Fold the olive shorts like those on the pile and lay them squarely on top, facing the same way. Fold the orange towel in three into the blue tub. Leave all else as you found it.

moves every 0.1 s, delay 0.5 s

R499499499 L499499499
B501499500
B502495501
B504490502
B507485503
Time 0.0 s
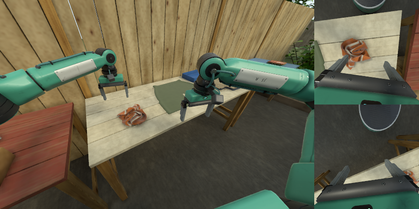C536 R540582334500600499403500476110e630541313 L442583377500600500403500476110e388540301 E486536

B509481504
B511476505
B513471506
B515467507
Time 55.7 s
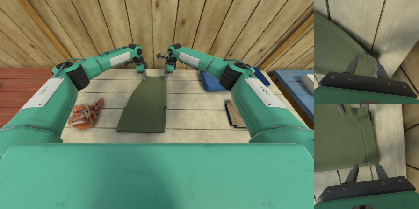C558 R514649405479598500500500600050e582579330 L477648405521598499501501600051e412578330 E500558

R500503498 L506504500
R500503498 L503505499
R499503498 L501507498
R499503499 L500509499e507503500
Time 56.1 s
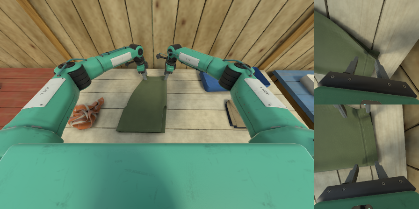C558 R514650405479598500500500600050e582580330 L479649405521598500501500600051e414578330 E500558

R500503499 L499509499
R500503498 L499507499
R500503498 L499505498
R500503498 L497502499
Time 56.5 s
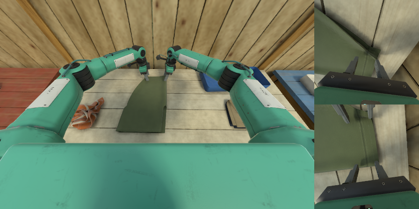C558 R514652404479598500500500600050e581581330 L482651406521598500501500600051e417580330 E500558

R500504498 L494502499
R499504498 L493502498
R499504498 L492500498
R500503498 L491499499
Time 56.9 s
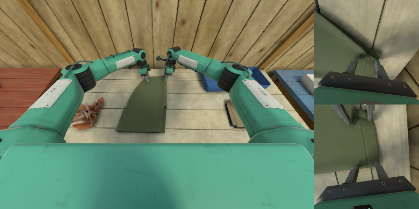C558 R513654404479598500500500600050e581581330 L482655406521598500501500600051e418581330 E500558

L493500499500500500497
L497499498500499500496
R500499499 L500499498
L500499499500500500503
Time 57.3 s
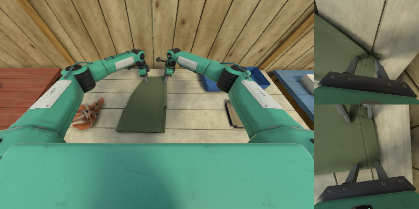C558 R513656404479598500500500600050e580582330 L479657406521598500501500600051e417582330 E500558

hold
hold
hold
R500500499 L501499499
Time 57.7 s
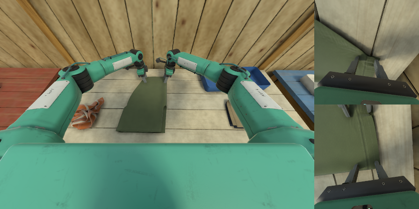C558 R513657404479598500500500600050e580583330 L477657406521598500500500600047e415582329 E500558

R500501499 L501501499
R499502498 L501502498
R499503498 L501502498
R499503499 L501502499
R500502499 L500502499
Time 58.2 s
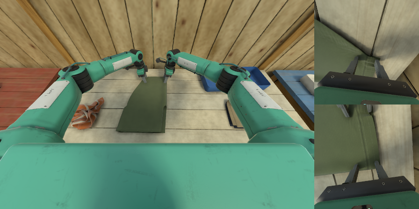C558 R513657404479598500500500600050e580583330 L477657406521598500500500600050e415582329 E500558

R500502499 L500502499
R500503499 L501502499
hold
hold
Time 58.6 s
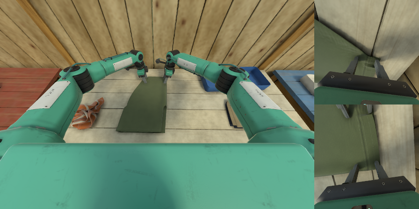C558 R513659404479598500500500600050e579584330 L477658406521598500500500600050e415582329 E500558

R500502499
R500503499 L501503498
hold
L500502499
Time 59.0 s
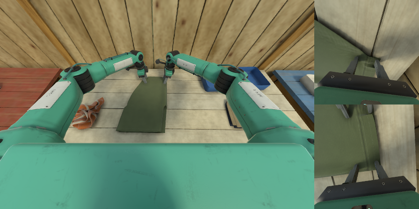C558 R512659404479598500500500600050e578584330 L477658406521598501500499600050e416583330 E500558

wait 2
R500503498500500500493 L501502498500500500492
R500503497 L501502497
R501503496500500500492 L500502496500500500493
R501503495 L500503495
R500503495500500500493 L500503495499500500492
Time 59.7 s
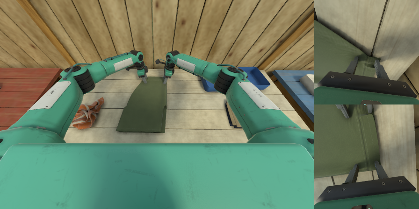C558 R512660404479598500500500600050e578584330 L477658406521598501500499600050e416583330 E500558

R500503495 L500502494
R501503495499500500492 L500503494499501500493
R501503494 L500503495
R501504494499500500492 L500503495500500501492
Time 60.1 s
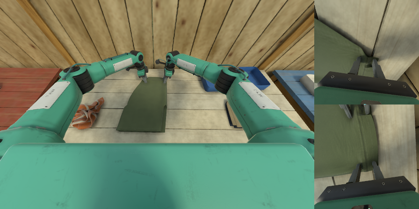C558 R512660404479598501500499600035e579584330 L477658406521598501500499600036e415583330 E500558

R501504495 L500503494
R501503495500500499494 L499502494499500500494
R501504494 L499503495
R501504495499500500494 L500503496499500500495
